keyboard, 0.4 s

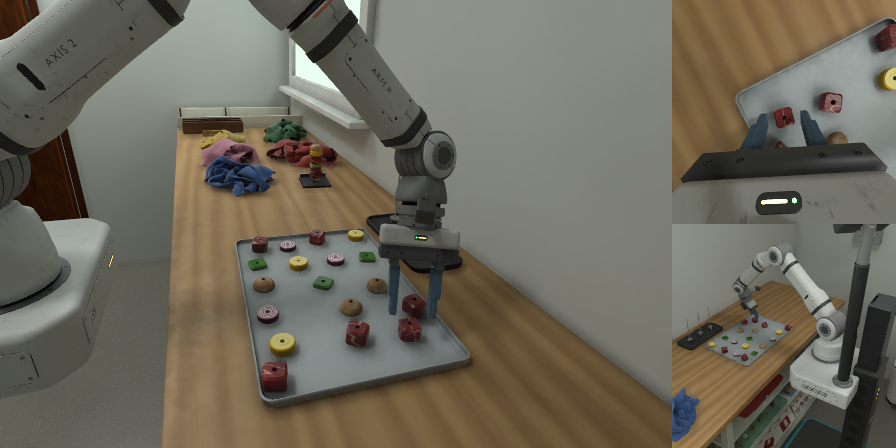R 129 354 481, -3 93 -37, -100 -1 7, 46. Base. Camera 412, 2 42 91, 100 -4 0

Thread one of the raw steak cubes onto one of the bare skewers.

> f3 q4
